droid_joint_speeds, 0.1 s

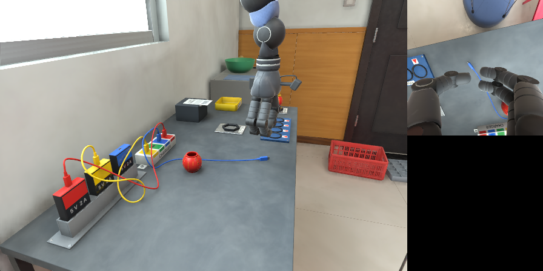R joints 85 50 -114 127 -69 -18 90, 513 -253 104, -3 0 -100, 27 96 -1, 15, tips 0 -19 159, 15 18 160, -15 18 160. Torso joints 864. Base. Camera 456 441 397, 31 -86 -40, -95 -32 -3

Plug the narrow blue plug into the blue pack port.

[-0.18, -0.11, -0.04, -0.14, 0.02, -0.20, 0.06, 0.90, 0.000, 0.000, 0.000, 0.000, 0.000, 0.000, 0.000, 0.000, 0.000, 0.001, 0.000, 0.000, 0.00]
